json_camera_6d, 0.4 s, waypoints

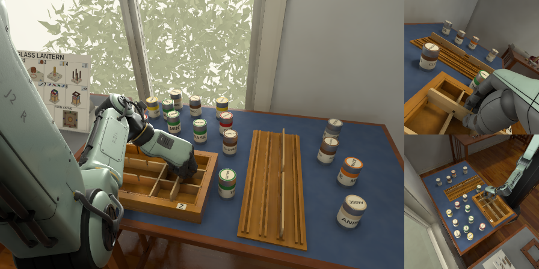R -60 107 763, 11 71 70, 97 9 -24, 0, tips 20 46 149, 31 66 150, 9 66 150, -14 52 67. Base. Camera 622, -3 -79 -61
{"arm": {"position": [-0.060, 0.107, 0.763], "rotation": [0.229, -0.700, 0.676, 0.967, 0.087, -0.237], "gripper": 0.000, "thumb": [0.020, 0.046, 0.149], "index": [0.031, 0.066, 0.150], "middle": [0.009, 0.066, 0.150], "ring": [-0.014, 0.052, 0.067]}, "base": [0.000, 0.000, 0.000]}

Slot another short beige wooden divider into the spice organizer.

{"arm": {"position": [-0.060, 0.124, 0.776], "rotation": [0.228, -0.701, 0.676, 0.968, 0.087, -0.237], "gripper": 0.000, "thumb": [0.021, 0.054, 0.147], "index": [0.030, 0.062, 0.149], "middle": [0.008, 0.062, 0.148], "ring": [-0.014, 0.052, 0.067]}, "base": [0.000, 0.000, 0.000]}
